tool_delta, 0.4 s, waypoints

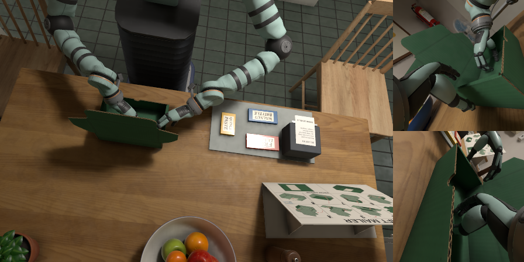R -133 961 375, -7 98 -21, 81 -6 -58, 29, tips 10 19 104, 18 61 105, 4 61 105. L 1 901 343, -42 85 -30, 72 52 46, 68, tips 13 1 105, 18 -79 105, 3 -80 105. Base. Camera 977, 12 93 34, 99 -12 0

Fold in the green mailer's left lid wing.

R502499510499500500501t508498501i500500500 L492501464517521447499t500500500i500500500m500500500 B501500500
